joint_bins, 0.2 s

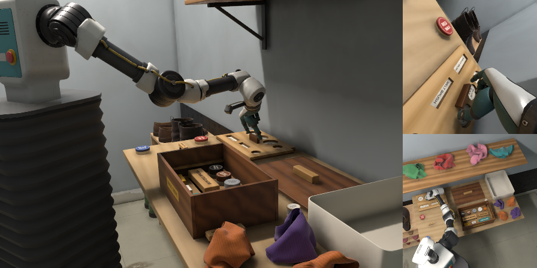R joints 36 33 53 60 -67 -87, 572 -473 47, 28 -19 -94, 58 82 0, 56, tips 15 -1 124, 15 96 125, 6 43 74, -10 40 66, -22 39 59. Torso joints 378. Base. Camera -743 -1170 476, 78 56 -27, 57 -82 -6

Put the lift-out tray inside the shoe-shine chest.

132 126 117 128 132 120 148 128 128 128 128 128 128 128 128 128 128 128 128 128 128 128 128 128 128 128
